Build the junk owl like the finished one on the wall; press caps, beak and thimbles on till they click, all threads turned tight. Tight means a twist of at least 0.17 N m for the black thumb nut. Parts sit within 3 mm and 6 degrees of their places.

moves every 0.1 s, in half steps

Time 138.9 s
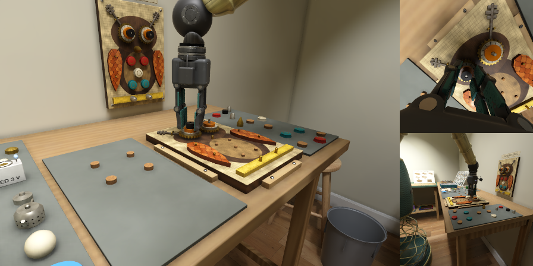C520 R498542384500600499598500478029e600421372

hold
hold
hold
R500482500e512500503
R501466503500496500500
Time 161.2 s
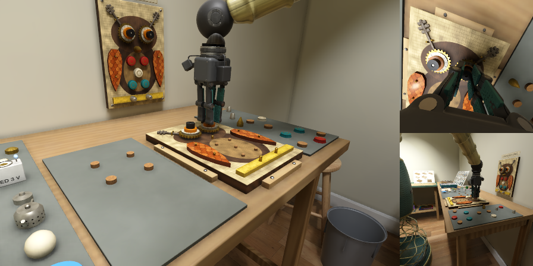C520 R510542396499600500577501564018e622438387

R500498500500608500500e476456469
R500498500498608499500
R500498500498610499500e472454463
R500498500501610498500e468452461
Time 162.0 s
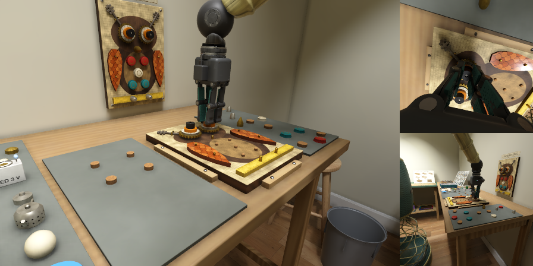C520 R510542396499600499558500419018e608417370

R499496502501610498500
R501496503501596498500e450462446
R501496503501554498500
hold
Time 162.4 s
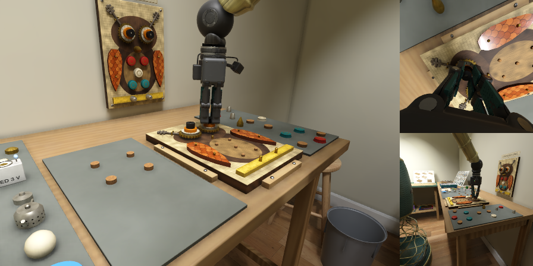C520 R510542396499600499507500400018e599410360

hold
R501496503501452498510
R501496503501406498500e547536551
R502498501500388500500
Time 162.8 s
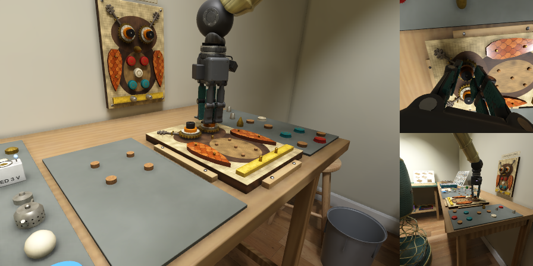C520 R511542396499600500549500413028e604413365

R499502497500388500500e551552561
R497502497500390500500
R498500499500390500500e540552550
R500500500500390500500e537554547
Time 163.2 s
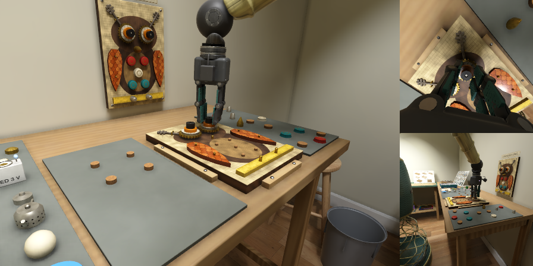C520 R510542396499600500598501478028e614424376

R500500500500390500500e534554544
R500500500500390500500
R501500498500390500500e525548536
R499500497500388500500e523550535
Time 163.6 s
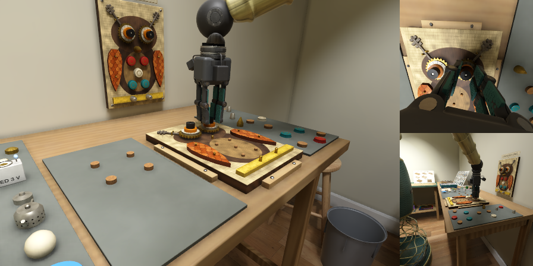C520 R511542396499600499581501558028e621435385

R498502499500390500500
R498502499500392500500e516542526
R499498497500394500500
R501500498500394500500e515538521
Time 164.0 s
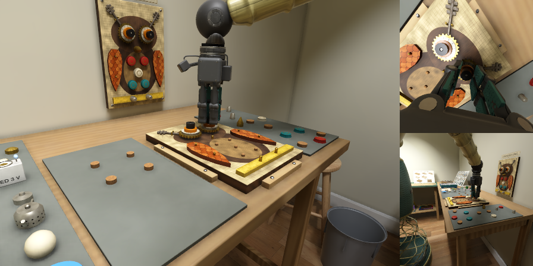C520 R510542396499600499513501599028e624444391

R500500500500394500500
R500502500500396500500e512536520
R498500499500396500500
R499500497500394500500e509532514
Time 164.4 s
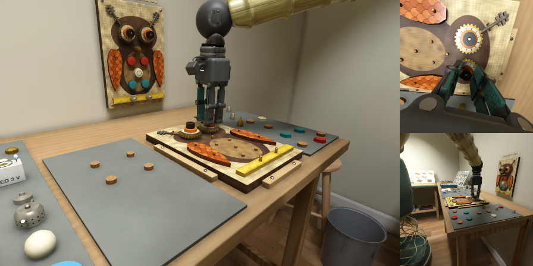C520 R510542396500600499438500579028e627452395

R499500497500394500500
R501500498500396500500e509532514
R500500500499396502500
R500500500500394500500e506528511
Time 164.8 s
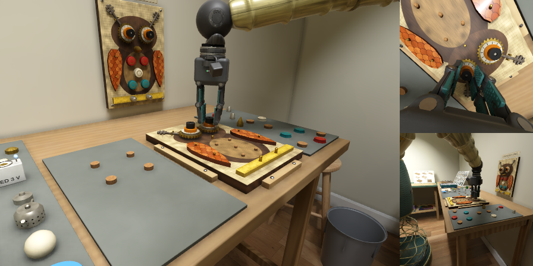C520 R511542396499600499402499521028e629458398

R498500499500394500500
R498500499500394500500e504524510
R501500498500396500500
R501500498500416500471e504516506
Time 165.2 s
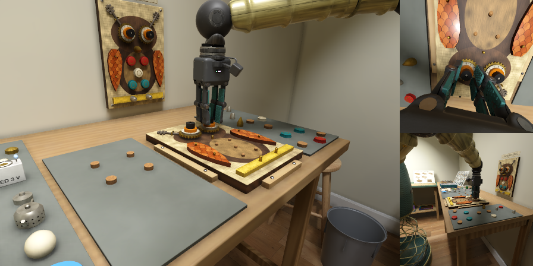C520 R511542396500600499421499438028e629463400

R498500499500464500500
R498498499500518500500
R498498499500566500500e500488496
R498498499500594500500
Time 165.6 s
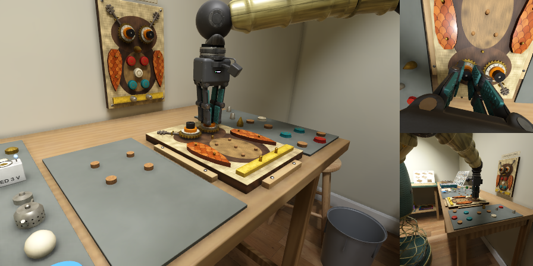C520 R511542396499600499409499458018e629463399

R500498500500602500500e497478492
R500498500500604500500
R500498500500604500500e496476490
R500498500500604500500
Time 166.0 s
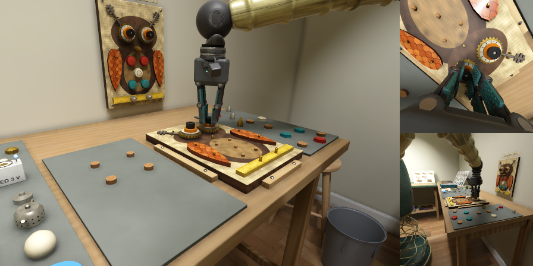C520 R511542396499600499406499534018e628458397

R500498500500604500500e494474489
R498498499501604498500
R500498500501604498500e490472487
R500498500500602500500
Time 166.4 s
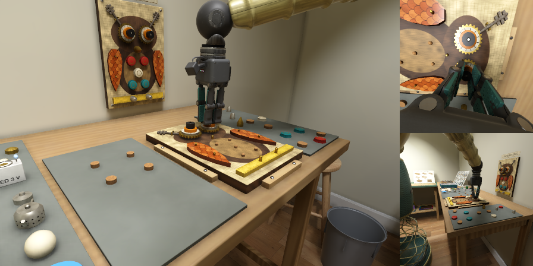C520 R511542396499600499458500591018e627452395

R500498500500602500500e490468483
R500498500501604498500
R500498500501606498500e486466481
R500498500500608500500
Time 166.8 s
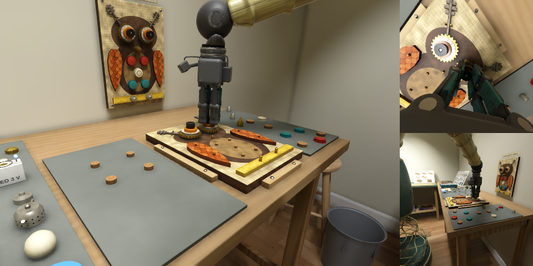C520 R511542396499600500535501594018e625445391

R500498500498608499500e484460476
R500498500498608499500e482460476
R500496500500608500500e481458473
R500496500500608500500
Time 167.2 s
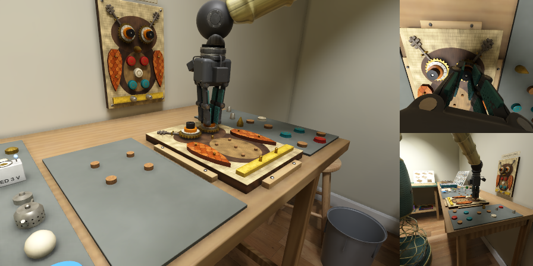C520 R510542396499600500588501548018e621436386

R500496500500608500500e475454466
R500496500500608500500
R500496500500608500500e469452460
R500496500501610498500
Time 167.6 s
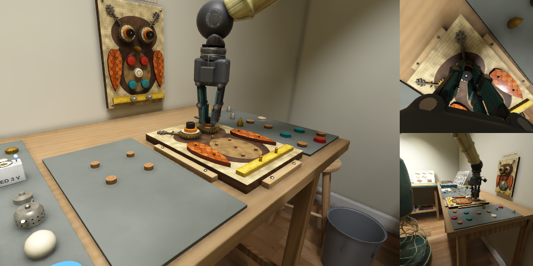C520 R510542396499600499591501459018e615426378

R502496501500610500500e461450452
R501496503500608500500
R501496503498608499500e453454445
R499494502499608497500e449456443
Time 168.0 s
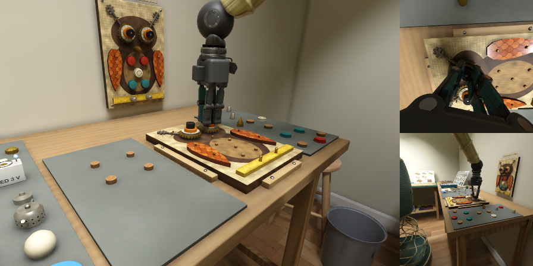C520 R510543396498600499532500405018e605415367

R499494502501576498500
R501494503501532498500
hold
hold
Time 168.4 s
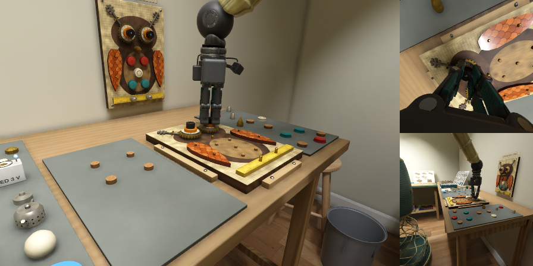C520 R510543396499600499507499400018e600411361

R501494503501452498510e526520527
R500496500501404498500
R502498501500388500500e553548557
R499502497500390500500e550552559
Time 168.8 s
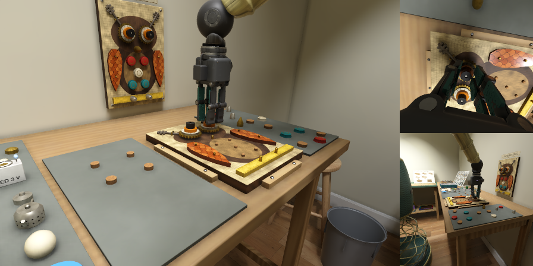C520 R511542396499600499567500426028e608417369

R498500499500390500500e545554554
R500500500500390500500e538552550
R500502500500390500500e536552544
R499502497500390500500
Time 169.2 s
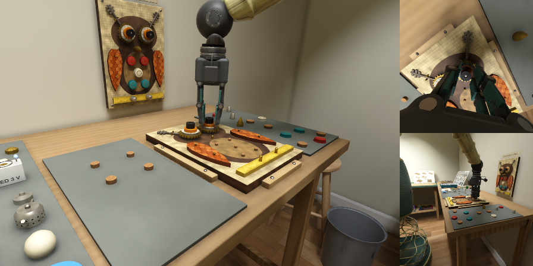C520 R511542396499600499600501500028e617429380

R499500497500390500500e528550537
R499498497500388500500
R500502500500388500500e522548532
R498502499500390500500
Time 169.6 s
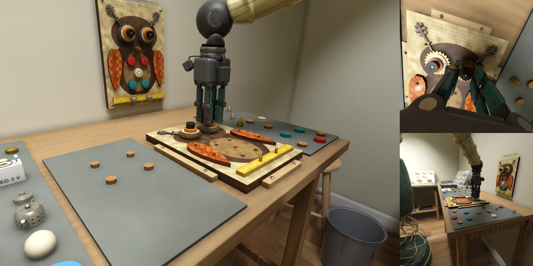C520 R511542396499600500566501575028e622439388

R498500499500392500500e518542526
R501500498500394500500
R501500498500396500500e513538520
R499500497500396500500
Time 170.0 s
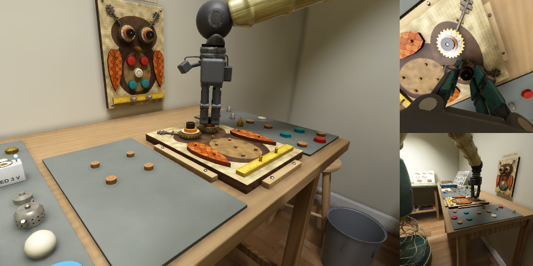C520 R511542396499600500492500600028e626448393

R498500499500394500500e510534517
R500500500500394500500
R500500500500396500500e509532514
R499500497500396500500
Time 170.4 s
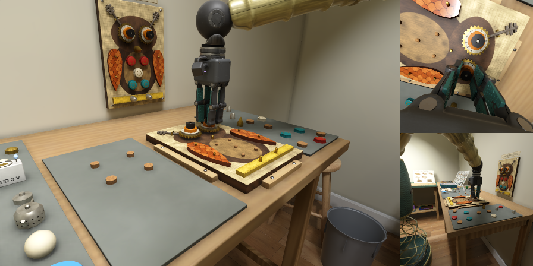C520 R511542396499600500423500564028e627454396

R499500497500394500500e507530514
R498498499500394500500
R500500500500396500500e506526511
R500500500500396500500
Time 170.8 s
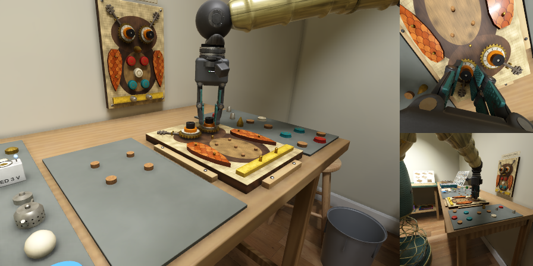C520 R510542396499600500400499500028e629460398

R501500498500394500500e504528510
R499500497500394500500
R500502500500416500471
R498498499500464500500
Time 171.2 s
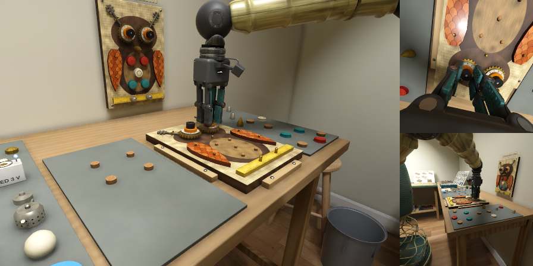C520 R511542396499600500428499431019e629465400

R499498497500518500500e500500500
R498498499500566500500
R498498499500596500500e498482493
R498498499500604500500
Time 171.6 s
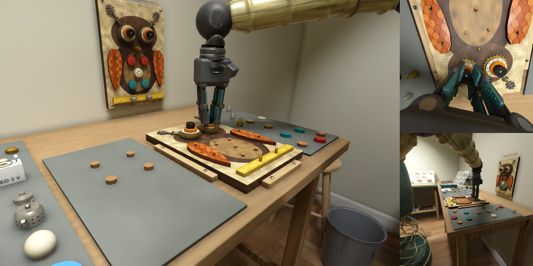C520 R511542396499600499403499476018e629463399

R500498500500604500500e497476490
R500498500500606500500
R500498500500606500500e496476490
R498498499500604500500
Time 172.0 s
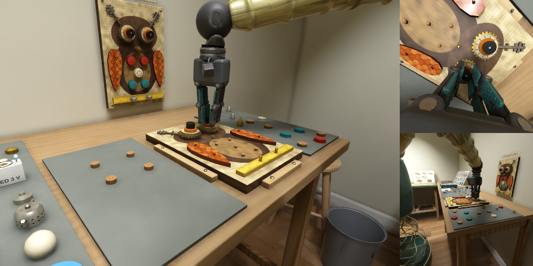C520 R511542396499600499410500544018e628457397

R498498499500604500500e494474489
R498498499500604500500
R500498500500604500500e493470486
R500498500500604500500
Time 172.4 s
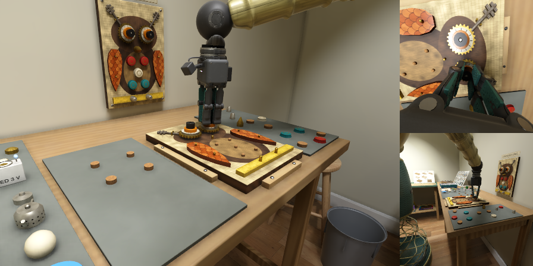C520 R511542396499600499477500597018e627451394

R500498500500604500500e491468484
R500498500500606500500
R500498500500606500500e486466481
R500498500500604500500
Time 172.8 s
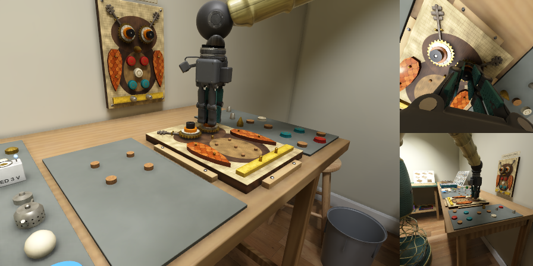C520 R511542396499600500545501589018e624443390

R500498500500604500500e485464479
R500498500500604500500
R500498500500604500500e481460473
R500498500500604500500
